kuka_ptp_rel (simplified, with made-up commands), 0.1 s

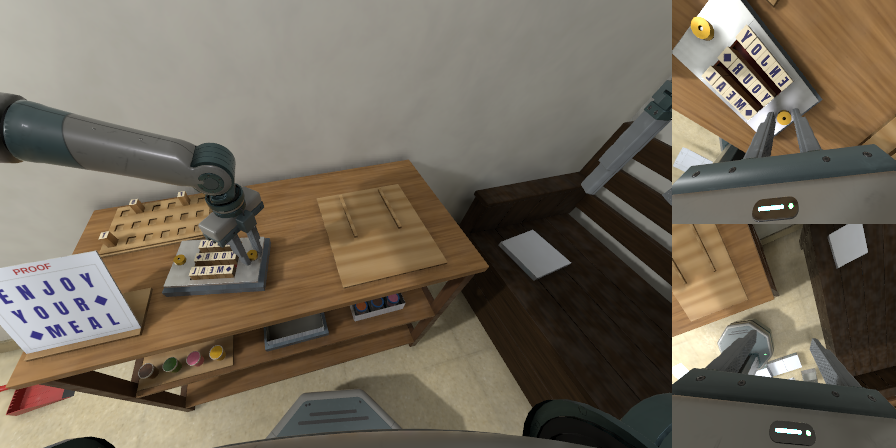R joints 124 81 -90 120 -67 116 -119, 389 -472 333, 0 0 -100, -29 -96 0, 100. L joints 106 38 -122 122 89 -64 -41, 500 184 59, 0 0 -100, 85 -53 0, 33. Torso joints 666. Base. Camera 132 -6 588, 65 -4 -76, -6 -100 0

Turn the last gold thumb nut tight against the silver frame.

L: PTP_REL {A1 -0.15, A2 0.11, A3 0.21, A4 0.39, A5 -0.72, A6 -0.24, A7 12.60}
